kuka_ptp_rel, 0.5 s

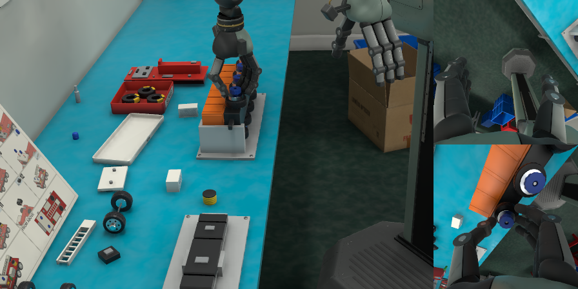R joints 124 22 -127 111 -57 21 -4, 496 -115 157, 1 0 -100, -100 3 -1, 34, tips 0 -26 145, 23 24 147, 0 25 147, -23 24 146. L joints -27 137 50 124 -74 39 -109, 420 243 318, 0 0 -100, 0 -100 0, 126, tips 0 76 145, 23 -74 147, 0 -74 147, -23 -74 147. Torso joints 688. Base. Camera 1194 1143 808, -40 -78 -49, -87 49 -7

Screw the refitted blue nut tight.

R: PTP_REL {A1 0.28, A2 -0.29, A3 -0.08, A4 0.09, A5 0.19, A6 0.37, A7 -59.10}
R: GRIP(33.7)
L: PTP_REL {A1 0.15, A2 0.03, A3 0.04, A4 -0.07, A5 -0.11, A6 0.18, A7 -0.08}
SET_torso({t1 -1.2})
